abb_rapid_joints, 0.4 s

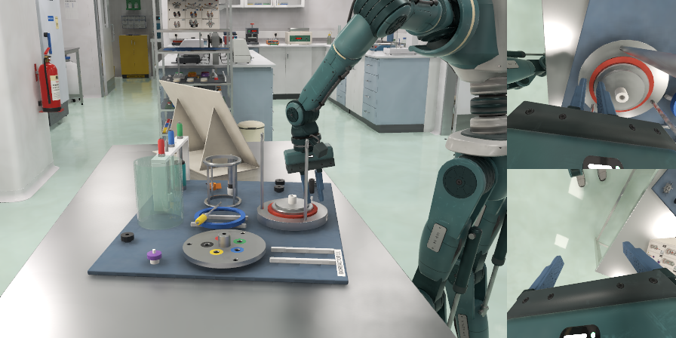R joints 118 30 -97 103 -65 92 -108, 407 -89 415, 0 0 -100, 0 100 0, 110. L joints 67 105 -115 109 -93 49 141, 170 501 66, -11 -11 -99, 64 75 -16, 20. Torso joints 501. Base. Camera -606 1423 474, 70 -66 -27, -68 -73 0
T_ROB_R: MoveAbsJ [118.0,30.1,-97.0,103.1,-64.9,91.8,-108.1], vmax, fine, tool0;
T_ROB_R: g_MoveTo 110.0;
T_ROB_L: MoveAbsJ [66.9,104.7,-115.3,109.1,-92.9,49.2,141.0], vmax, fine, tool0;
T_ROB_L: g_MoveTo 19.6;
Set_torso [501.3];
Set_base [0.0,0.0,0.0];

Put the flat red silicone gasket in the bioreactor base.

T_ROB_R: MoveAbsJ [118.0,30.2,-96.9,103.2,-64.9,91.8,-108.0], vmax, fine, tool0;
T_ROB_L: MoveAbsJ [67.1,106.3,-113.7,110.4,-92.9,51.0,140.8], vmax, fine, tool0;
T_ROB_L: g_MoveTo 20.2;
Set_base [0.1,0.0,0.0];
